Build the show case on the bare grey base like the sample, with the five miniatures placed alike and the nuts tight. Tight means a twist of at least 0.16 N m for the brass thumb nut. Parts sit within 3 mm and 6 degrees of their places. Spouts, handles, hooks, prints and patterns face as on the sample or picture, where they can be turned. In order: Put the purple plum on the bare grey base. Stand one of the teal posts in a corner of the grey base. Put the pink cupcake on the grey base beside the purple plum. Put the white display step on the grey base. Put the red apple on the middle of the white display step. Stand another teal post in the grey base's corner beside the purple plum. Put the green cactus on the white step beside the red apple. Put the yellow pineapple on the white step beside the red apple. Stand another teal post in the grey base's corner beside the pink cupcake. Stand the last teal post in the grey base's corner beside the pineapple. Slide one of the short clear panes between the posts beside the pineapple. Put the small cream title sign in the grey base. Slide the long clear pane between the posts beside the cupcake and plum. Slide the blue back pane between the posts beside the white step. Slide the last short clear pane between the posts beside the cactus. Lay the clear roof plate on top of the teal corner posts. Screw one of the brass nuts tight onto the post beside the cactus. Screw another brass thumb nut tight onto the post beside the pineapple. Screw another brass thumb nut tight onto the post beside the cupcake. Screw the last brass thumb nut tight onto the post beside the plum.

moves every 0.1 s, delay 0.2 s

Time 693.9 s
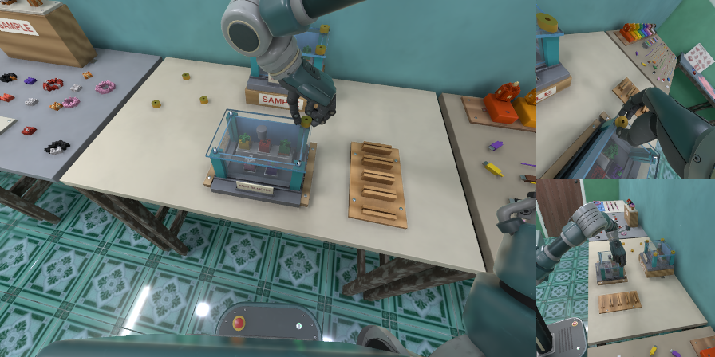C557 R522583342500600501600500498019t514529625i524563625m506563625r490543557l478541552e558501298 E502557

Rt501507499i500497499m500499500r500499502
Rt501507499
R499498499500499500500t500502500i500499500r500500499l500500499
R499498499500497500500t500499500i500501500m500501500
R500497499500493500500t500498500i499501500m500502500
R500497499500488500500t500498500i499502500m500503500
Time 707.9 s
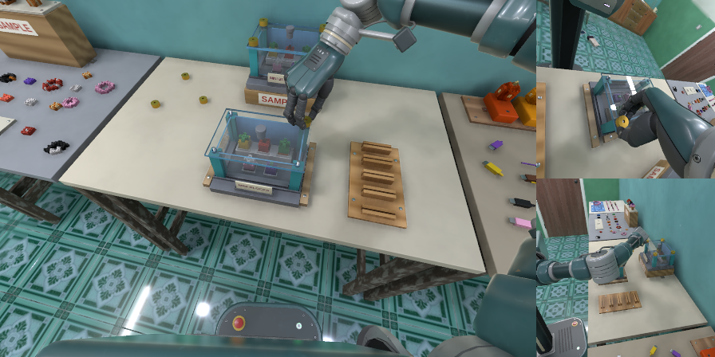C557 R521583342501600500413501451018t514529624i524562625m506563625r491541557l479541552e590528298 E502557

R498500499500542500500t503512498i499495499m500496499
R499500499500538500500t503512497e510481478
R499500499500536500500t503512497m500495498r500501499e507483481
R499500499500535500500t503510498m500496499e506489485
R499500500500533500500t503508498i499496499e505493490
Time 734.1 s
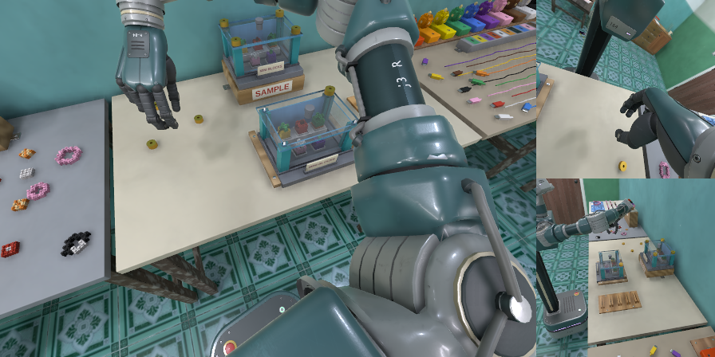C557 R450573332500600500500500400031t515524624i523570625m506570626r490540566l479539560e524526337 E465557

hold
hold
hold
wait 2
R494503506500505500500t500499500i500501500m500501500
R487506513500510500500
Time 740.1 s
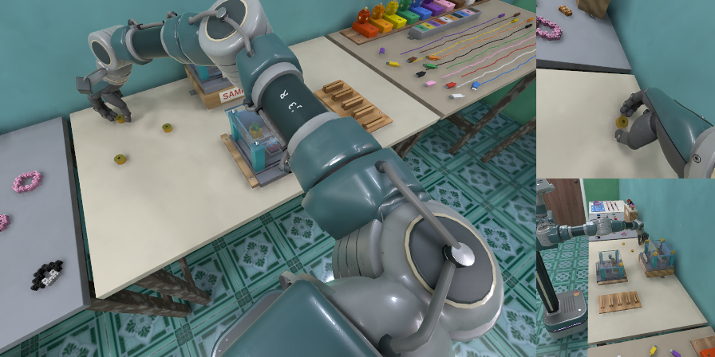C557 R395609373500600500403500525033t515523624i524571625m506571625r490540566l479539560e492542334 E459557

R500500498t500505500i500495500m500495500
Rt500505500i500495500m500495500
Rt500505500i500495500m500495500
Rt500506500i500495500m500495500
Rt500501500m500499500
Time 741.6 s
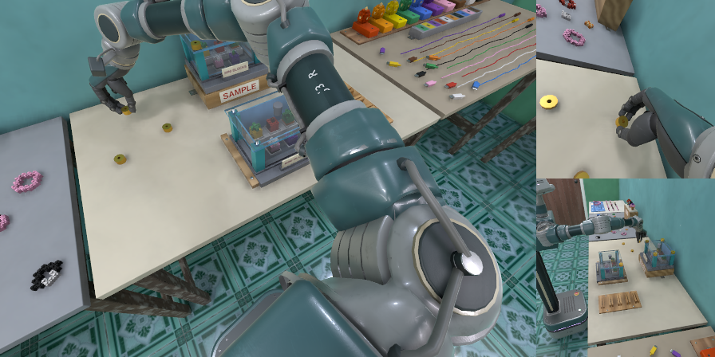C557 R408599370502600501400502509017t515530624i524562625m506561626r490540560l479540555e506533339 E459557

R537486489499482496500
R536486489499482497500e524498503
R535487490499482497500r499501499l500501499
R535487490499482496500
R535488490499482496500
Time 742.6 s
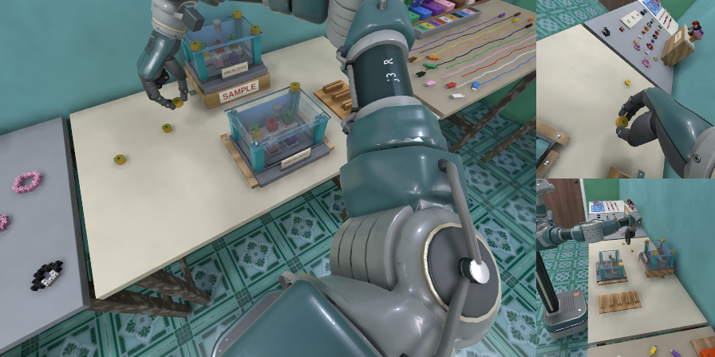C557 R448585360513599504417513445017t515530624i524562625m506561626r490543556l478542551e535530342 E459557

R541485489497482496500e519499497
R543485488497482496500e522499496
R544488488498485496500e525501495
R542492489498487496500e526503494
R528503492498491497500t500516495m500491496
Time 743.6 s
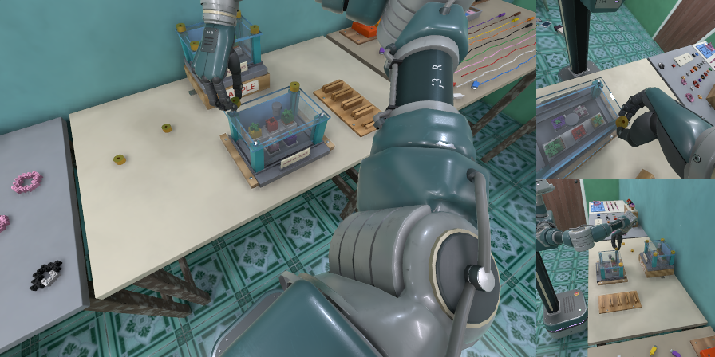C557 R482579352520598505453515413017t514529624i523561625m506561626r490543556l478542550e554531339 E459557

hold
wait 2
Rt503516496
hold
hold
R497500498
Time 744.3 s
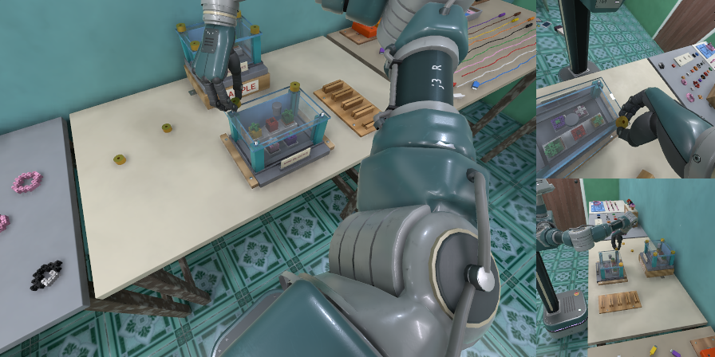C557 R482579352520598505453514413017t514529624i523561625m506561625r490543556l478542550e554531339 E459557

R493501497
R492502497
R494502497
R497502498
R498501498
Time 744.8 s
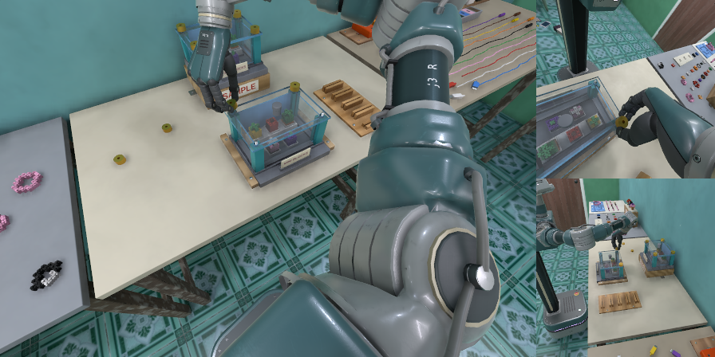C557 R480580352520598505453515413017t515529625i523561625m506561625r490543556l478542550e552531339 E459557

R499501498
R500502498
R501501499
R502501500
R503501500500500501500
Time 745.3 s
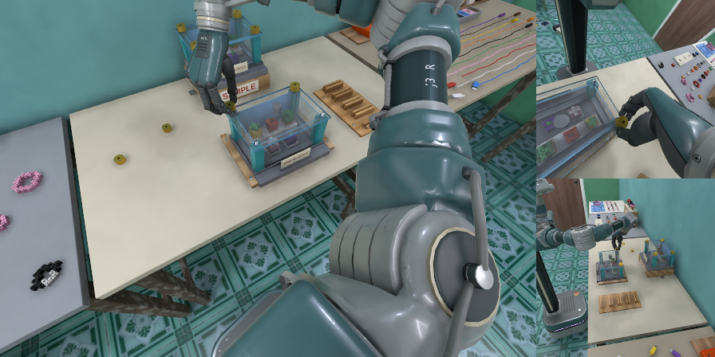C557 R479581351520598505453514413017t515529625i523561625m506561625r490543556l478542550e552532339 E459557

R504501500499500503500
R504501500498500507500
R504501500498500510500
R503501500497500512500
R502501499497500511500
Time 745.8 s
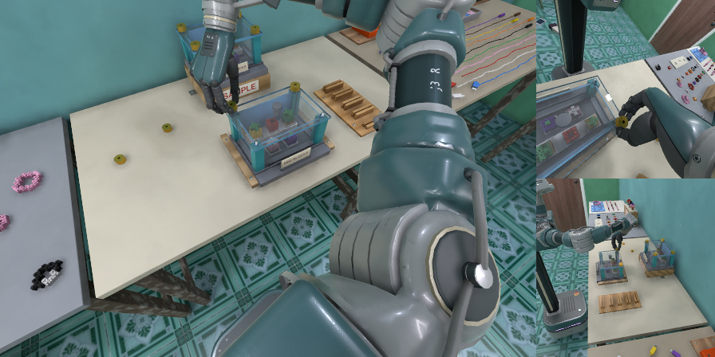C557 R480581352513599503452509413017t515529625i523561625m506561625r490543556l478542550e555533339 E459557

R500501499498500507500
R499501498t501517495
hold
R499500498
hold
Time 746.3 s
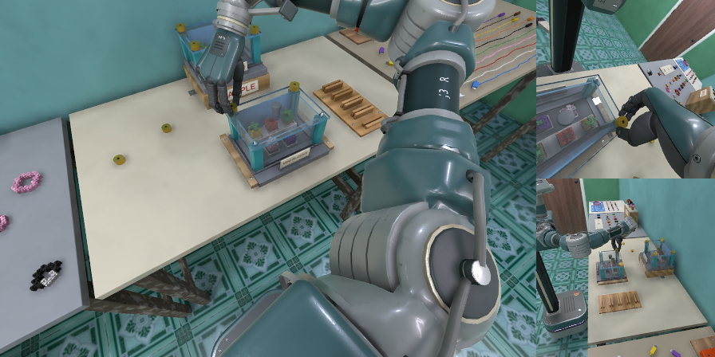C557 R480582352500600500451500413017t515529625i523561625m506560625r490543556l478542550e560537338 E459557

hold
R499500499500505500500e504498498
R499500499500510500500
R499500499500514500500
R499501499500518500500
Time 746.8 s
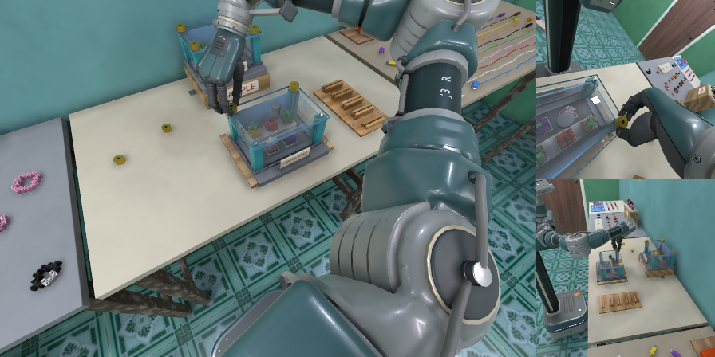C557 R480582352500600500447500415017t515529625i523561625m506560625r490543556l478542550e561537337 E459557

R499501499501527500500
R499501499501535500500
R500501499500543500500e532507483
R500501500500549500500
R500501499500549501500
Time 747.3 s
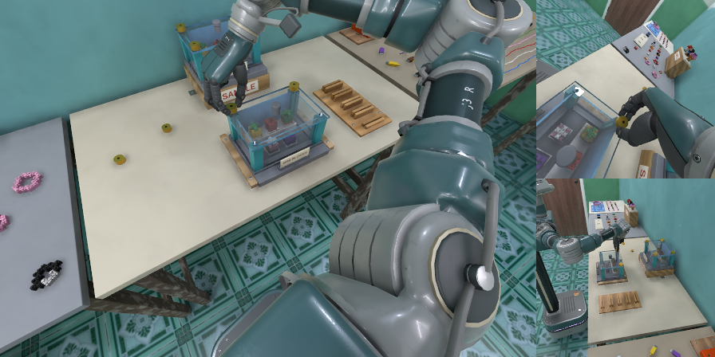C557 R480583352501600500414501450017t515529625i523561625m506560625r490543556l478542550e570539333 E459557

R500501499500547501500
R500501499500546500500
R500501499500546500500
R500501499500546500500e499493500
R501500499500547500500
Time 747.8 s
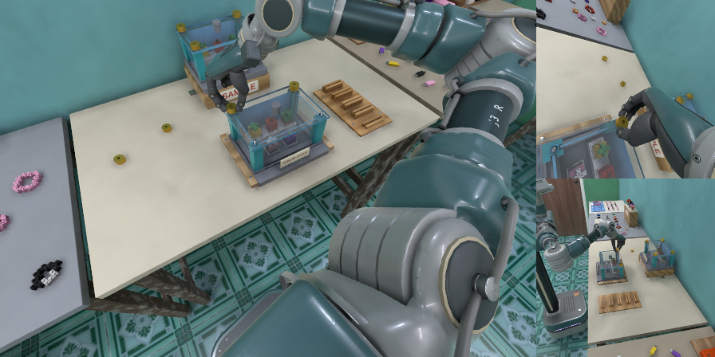C557 R480583352500600499406500534017t514529625i523561625m506561625r490543556l478542550e582543326 E459557

R501500499501548500500
R501501499500550500500
R501500499500552500500
R501500499500552499500e454471517
R501500498500552499500
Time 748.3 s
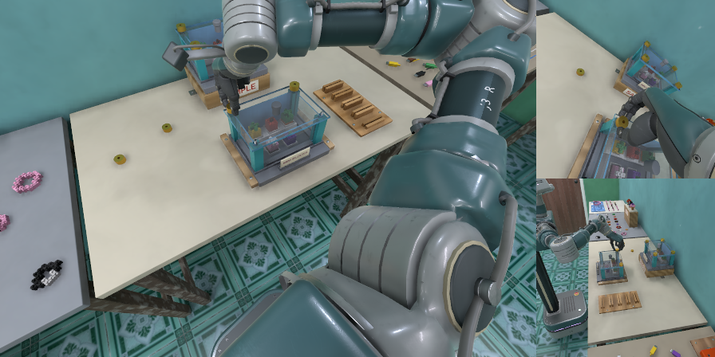C557 R480582352499600499468500595017t514529624i523561625m506561625r490543556l478542550e575536330 E459557

R501500498500553499500
R501501498499552500500e452479507
R500500498499552500500e457476502
R500500497500549499500e462477498
R500500497500540499500e471485498
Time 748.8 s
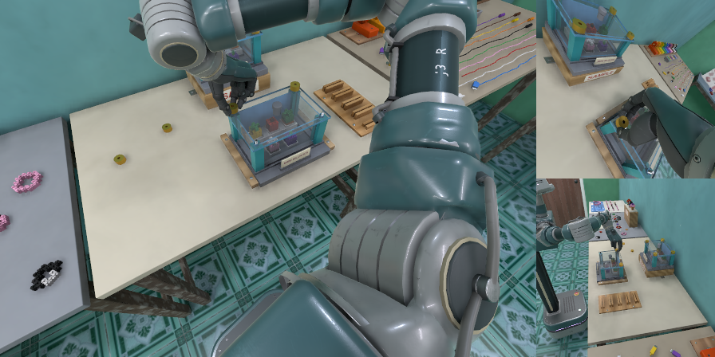C557 R481583352499600500560501580017t514529625i523561625m506561625r490543556l478542550e550523337 E459557

R500500498500529500500e482489497
R500500498500515500500
hold
hold
R500500499500498501500t502511497i499495499m500495498
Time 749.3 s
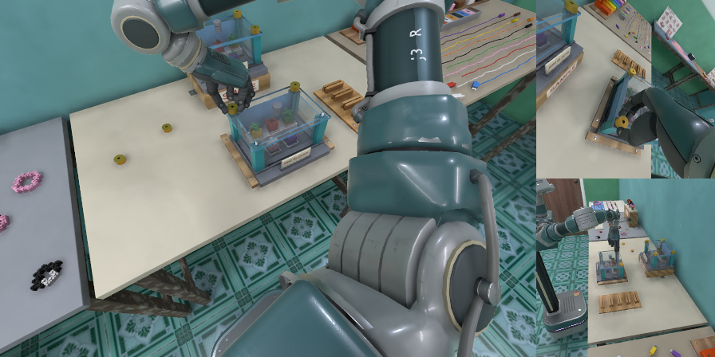C557 R481582352501600501593499537017t514529625i523561625m506561625r490543556l478542550e536514336 E459557

R500499499500496501500t500503500i500499500m500499500
R499499499500493500500t500499500i500501500m500501500
R499499499500487500500t500499500i500501500m500501500
R499499499500471500500t500498500i500502500m500502500
R499499499500456500500t500498500i500502500m500502500e529503497
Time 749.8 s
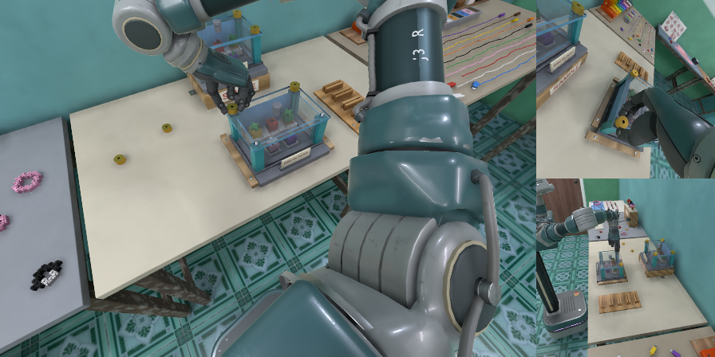C557 R481582352500600500590500544020t514527625i524562626m506562626r490543556l478542550e537514336 E459557

R499500499501449501500t500495500i500506500m500507500r500499502l500499501
R499500499501448501500t500497499m500507499r500496504l501498505e546513495
R500499498501448500500t501499500m500504500r500499505l500498504e551525495
R500499498501448500500t501501500r500499503l501499505
R500500499500448500500r500501504l501499504
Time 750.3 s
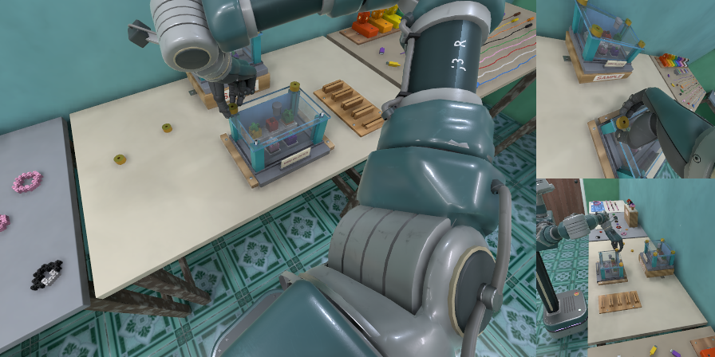C557 R480582352500600500527500596031t514523624i524569626m506570625r490541559l478540553e553518334 E459557

R500500499500448500500l501499504
R500499498501450500500r500500503l500500502
R500500498501452500500r500500502l500500501
R500500499500453500500l500500501
R500500499499455500500r500499501
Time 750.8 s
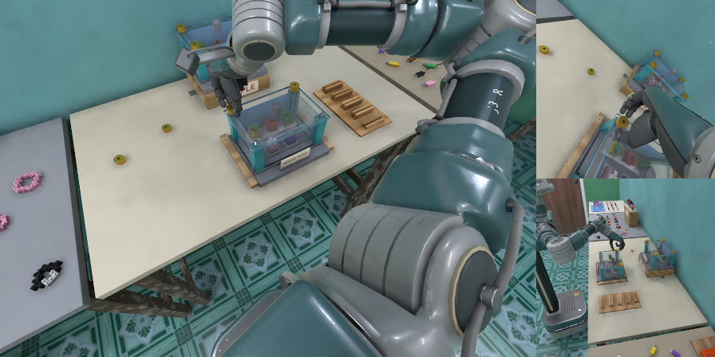C557 R480583352501600500437500577030t515524625i524569626m506570626r490541564l479539559e577536328 E459557

R500499500499456501500r500499501
R500500499500455501500r500499501
R500499499501454500500
R500499499501451500500
R500499499500449500500
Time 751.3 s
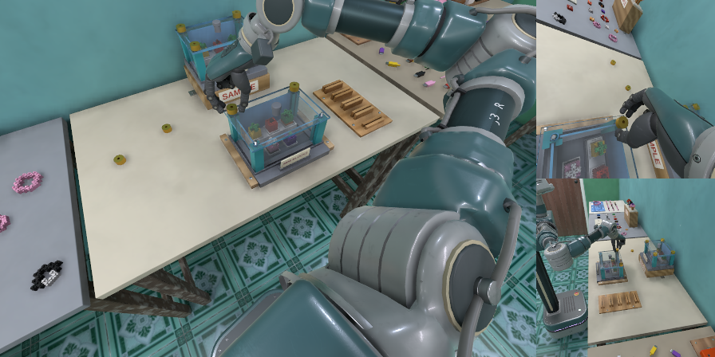C557 R480583352500600500400500504030t515524625i524569626m506570626r490540566l479539560e582542326 E459557

R500500498500447500500
R500499498500447500500
R500499498500447500500
R500500499500447500500
R500500499500447500500e455491513
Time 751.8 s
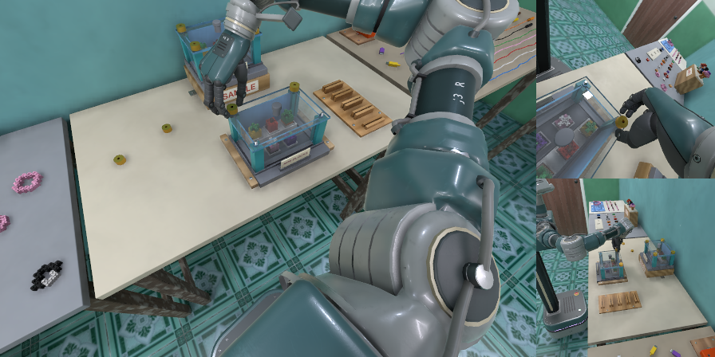C557 R480583352500600500439500421030t515524625i524569626m506570626r490540566l479539560e567538335 E459557

R500500499501448499500
R501499499502448499500e462491506
R501500499501447499500e465489503
R500499499501447499500e468476498
R500500499501450499500e474468493
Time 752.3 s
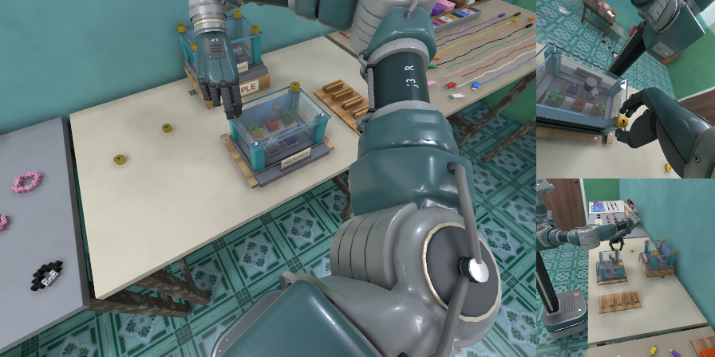C557 R481582352499600500531500405030t515524625i524569626m506570626r490540566l479539560e545534341 E459557

R501499499501459499500e482474493
R501500499501470500500e490484495
R500501500500484500500
R500500499
hold
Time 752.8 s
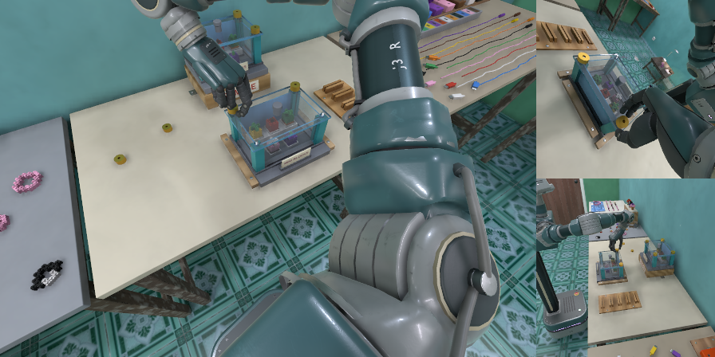C557 R481582352500600500587500452030t515524625i524569626m506570626r490540566l479539560e533521339 E459557

hold
R500499498501501500500t500504500i500495500m500496500
R500500499501503500500t500506500i500494500m500494500
R500500499500504500500
R500500499500504500500t500505499i500497499m500498499
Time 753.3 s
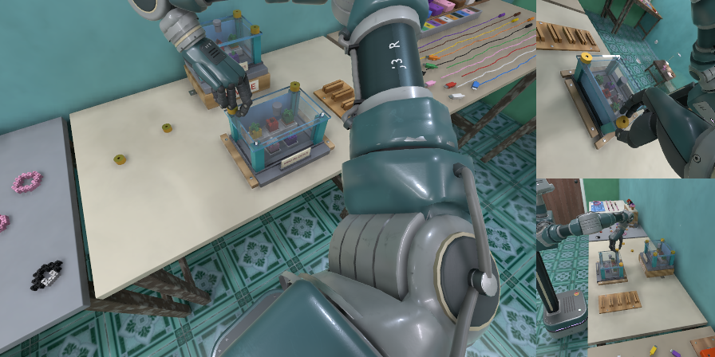C557 R481583352500600500588500452026t515526625i524567626m506567626r490540566l479539560e533521339 E459557

R500499498500508500500t501509497i499496498m500497498r500500497l501500498
R500499498500513500500t501508498i499497499
R501499498500521500500t501509498i499497499m500496499r500500497l501500497
R501499498500530500500t501511497i499495499m500495499r500500497l501500497e509502500
R500499498500541500500r500500497
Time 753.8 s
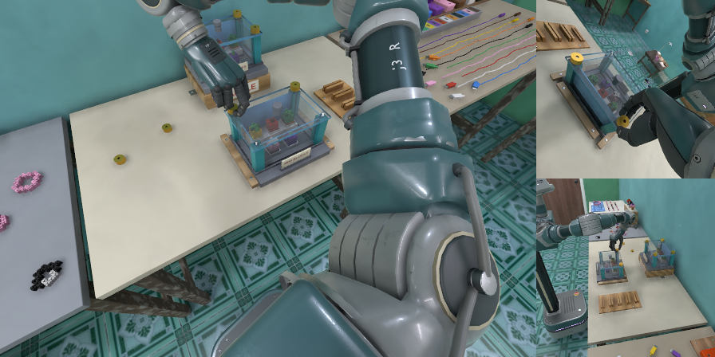C557 R481583352500600500578500438018t515530624i523563625m506564625r490540563l479539558e533522339 E459557

R499499498500551500500t502511497r500500497l500500498e523506500
R499500498500555501500t502509498r500500497l500500498e535514500
R500499498500555501500t501508498i500496499m500496499l500500498e543522499
R500499498500555500500t500507498m500497499r500501498l500501498
R499500498500556500500t500506498i500497499e549521490
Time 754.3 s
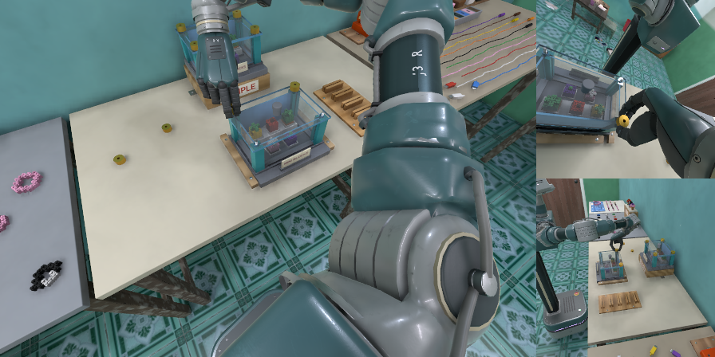C557 R481583352500600500504500400018t515530624i523563625m506563625r490540559l479539554e544525339 E459557

R499499498500556500500t501505499m500498499r499502499l500501499
R499499499500555501500r499502500l500501500
R499499499500554500500t501507498
R499500499500553500500
R499500498500550501500e529510482
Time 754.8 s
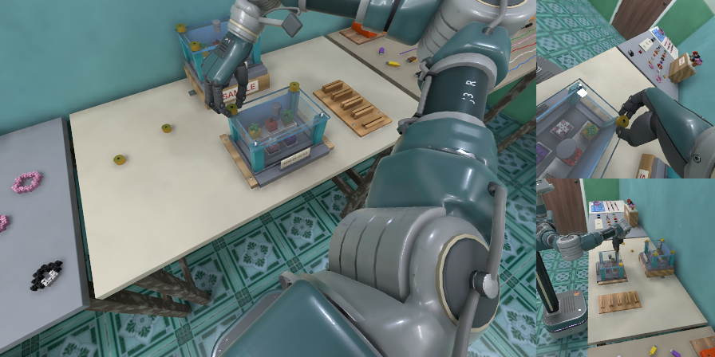C557 R480583352500600500416501446019t515529624i524562625m506563625r490542558l478541552e569536333 E459557

R499499498500547501500t501508498m500497499
R499499499500545500500t501510498i499496499r500501499l500501499
R499499499500545500500t502511498m499496499
R499499499500545500500r500501498
R499499500500546500500t502510498l500500499e491497507
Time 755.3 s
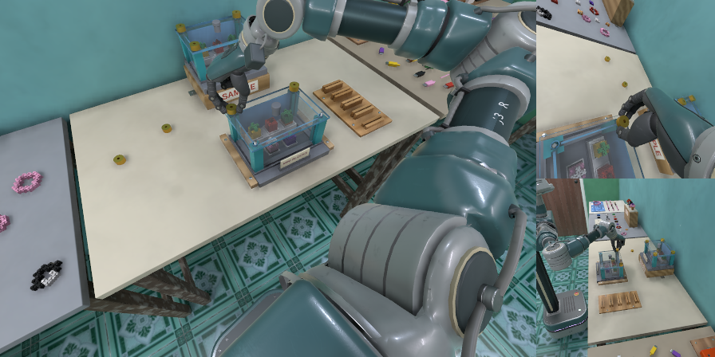C557 R480583352500600500405500531018t514530624i524562625m507563625r490543557l478542552e583541326 E459557

R500499500500548500500t502507498i499498499m500498499
R500500500500551500500t502506498r500499501l501500500e471486517
R500499500500554499500t502504499i500499500m501499499r500499502l501499502
R500499500499556499500r500499503l501499503
R500499500499557499500t502508498i499497499m500497499e446472517
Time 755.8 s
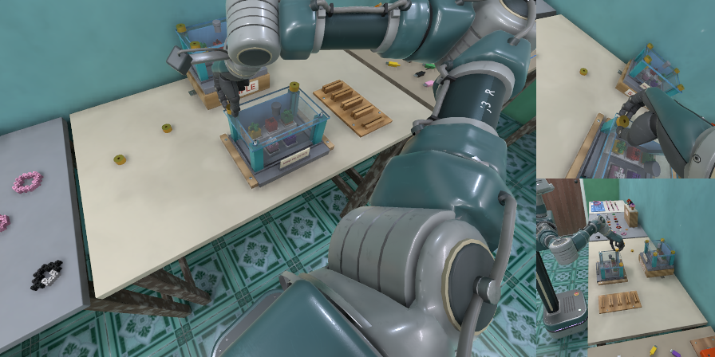C557 R480583352499600500464500593018t515530624i524563625m506564625r490543557l478542551e576537330 E459557

R500499500500557498500r500500499l501500500
R501499499500556498500l500500499e448473507
R501499498499549498500e457472500
R501498498499538498500t502509498i500496499m500497499r500501499l500501499e468478497
R501499498499524499500t502510498m500496499r500501499l500501499
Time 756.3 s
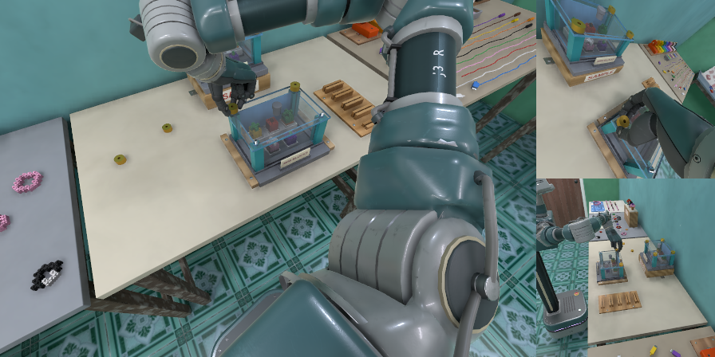C557 R481583352499600500561501579018t515530624i523563625m506563625r490542558l478541553e550524338 E459557

R501499498500510499500i499495499l500501499
Rt501510497r500500499l500500499
Rt500509498i499496499m500497499
Rt500506498i500497499m500498499
R500499499t500503500i500499500m500499500
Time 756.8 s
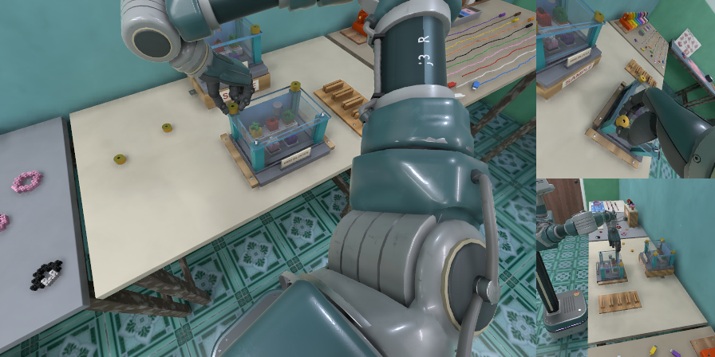C557 R481583352500600500581500558018t515530624i524563625m506563625r490543556l478542551e541518337 E459557

R500498499500498500500t501500500i499500500m499500500
R500498499500494500500t500499500i500501500m500501500
R500498499500491500500t500499500i500502500m500502500
R500498499500478500500t500498500i500503500m500503500e516500498
R500499499500461501500t500497500i500504500m500504500
R500499498501450501500t500497500
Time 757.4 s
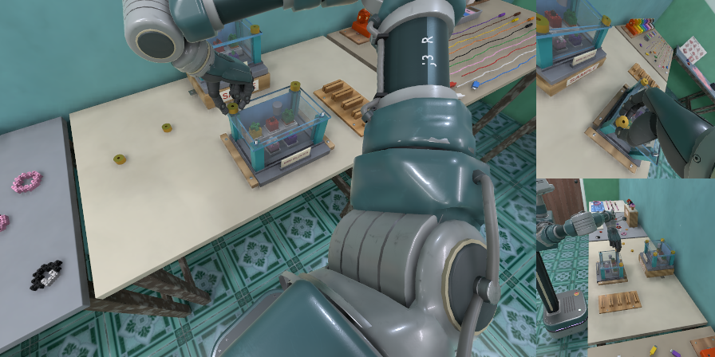C557 R481582352500600500574500567022t516528625i524565625m506565625r490543556l478542551e542518337 E459557

R500499498501446500500i500502500m500502500r500499503l500500502e550518491
R499500498501446500500l500499503
R499500498501446500500i500501500r500497504l501498506
R500500498501447500500r500499506l501499503
R500500498500449500500e542530482
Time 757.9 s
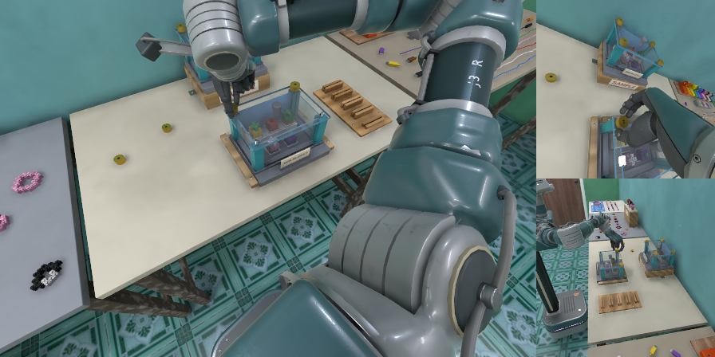C557 R480582352500600500489500599029t516525625i524568625m506569625r490542559l478541553e564525333 E459557

R500499499500451500500l500500502
R499499499500453501500t499500500r500500502
R499500499500454501500r500500502
R500500499500455500500l500500501
R500499499500455500500
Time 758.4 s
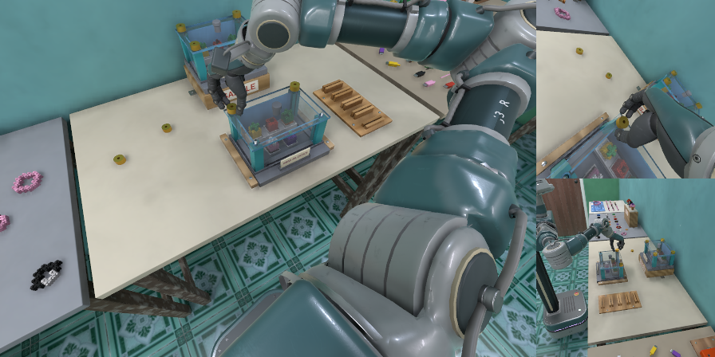C557 R480583352500600500414500551029t515525625i524569625m506569625r490540565l478540558e582540326 E459557

R500499499500453500500l501500501e489501509
R500499499500451500500
R500500499500448500500l501499501
R500499499500446500500
R500499498500446500500
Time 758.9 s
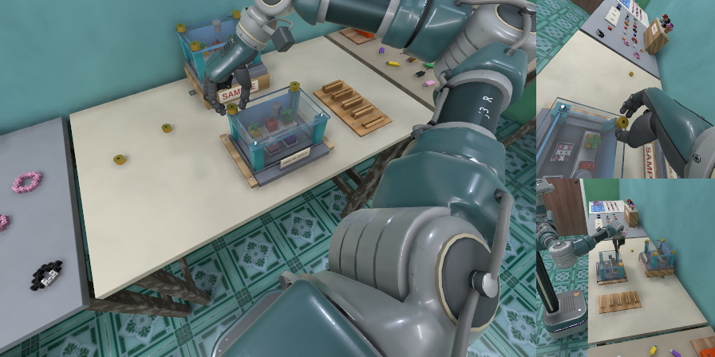C557 R480583352501600500406501467029t515525625i524569625m506569625r490541566l479540559e578541329 E459557

R500499498500446500500e456490518
R500500499500445500500
R500499499501445500500e455489512
R501500499501446499500
R501499499501446499500e461491506
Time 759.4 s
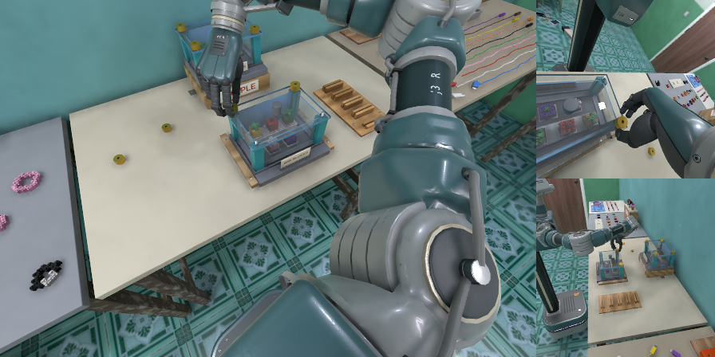C557 R480582352499600499478499402029t515525625i524569625m506569625r490541566l479539560e556536339 E459557

R501501499501445499500e465486502
R500500499501445499500e469472496
R500500499501452499500e476469493
R501500499501462499500e485477493
R501501500501475500500
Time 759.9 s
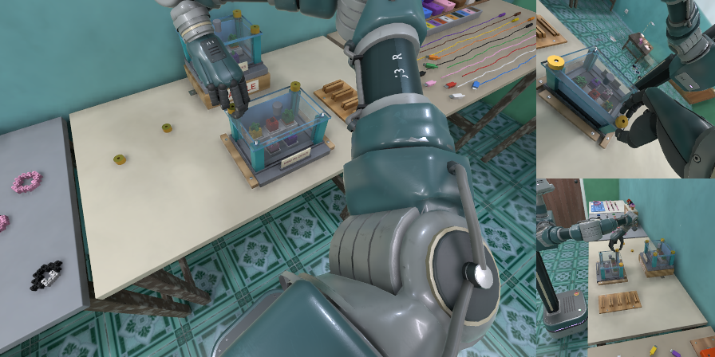C557 R481583352500600499570500429029t515525625i524569625m506569625r490541566l479539560e537528341 E459557

hold
R500499499500498500500
hold
hold
R500500498501502500500t500506500i500495500m500495500
R500500499501503500500
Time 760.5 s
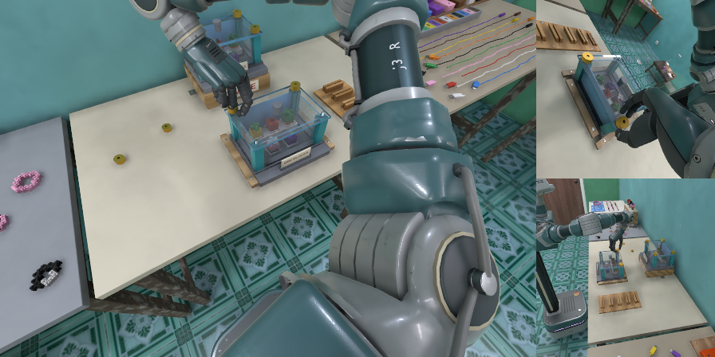C557 R481583352500600500588500453029t515525625i524569625m506569625r490541566l479539560e533521339 E459557

R500500499500503500500i500495500
R500499499500504500500t501505498i500500499m500499499
R500499498500508500500t501502499i500499500m500499500
R501499498500513500500t501502499e502500500
R501499498500521500500t501505499i500499500m500499500
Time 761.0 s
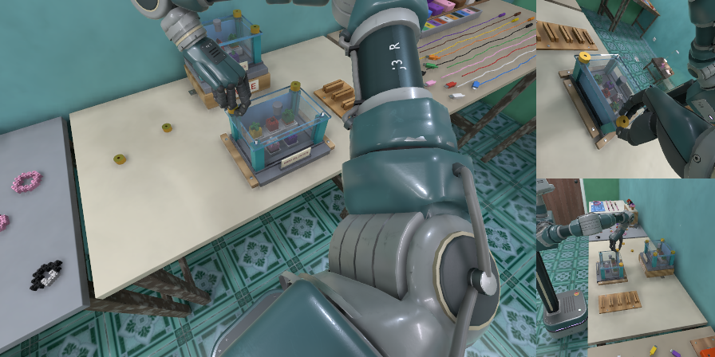C557 R481583352500600500586500449020t514529625i524564625m506564625r490541566l479539560e533522339 E459557

R500499499500530500500t501510498i499497499m500497499r500500498l500500498
R500500499500542500500t502514497i499496499m500495498r500500497l500500497e515505501
R501500498500551500500t503512497l501500497
R501499497500555500500t503510498i499495499r500500497l501501497
R500499498500556500500t503508498i500497499m500497499r500500497e543521498
